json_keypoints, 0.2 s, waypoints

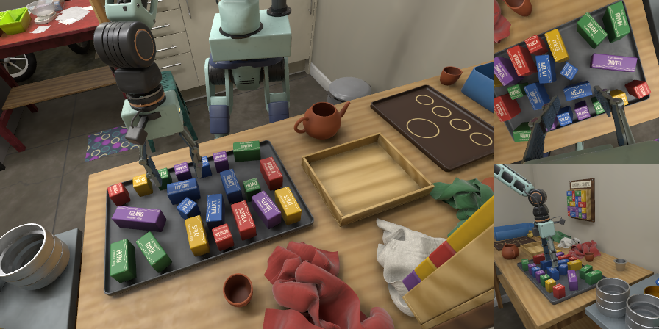R 601 -134 894, 11 3 -99, 24 -97 0, 80. Camera 982 67 1352, -65 -7 -75, -2 100 -8
{"arm": {"points": [588.5, -137.8, 1013.2, 589.6, -86.0, 894.0, 613.1, -182.9, 893.9]}}

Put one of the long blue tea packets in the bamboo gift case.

{"arm": {"points": [589.9, -139.9, 1011.7, 591.2, -88.4, 892.5, 614.8, -185.2, 892.5]}}
